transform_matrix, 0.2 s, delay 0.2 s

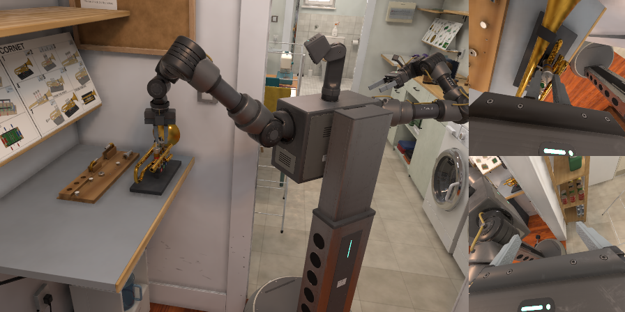R 197 -428 302, 32 81 -49, 87 -46 -18, 110. L 342 544 150, 1 0 -100, -40 -92 0, 22. Base. Camera -888 944 699, 78 -46 -43, -49 -87 5
right matrix: 0.375 0.869 0.323 0.197 0.367 -0.459 0.809 -0.428 0.851 -0.185 -0.491 0.302; gripper: 0.110
left matrix: 0.917 -0.399 0.008 0.342 -0.399 -0.917 0.000 0.544 0.007 -0.003 -1.000 0.150; gripper: 0.022
base: 0.000 0.000 0.000

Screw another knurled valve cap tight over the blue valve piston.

right matrix: 0.374 0.869 0.323 0.196 0.367 -0.459 0.809 -0.428 0.852 -0.185 -0.491 0.301
left matrix: 0.451 -0.893 0.001 0.342 -0.893 -0.451 0.001 0.542 -0.001 -0.002 -1.000 0.150; gripper: 0.000
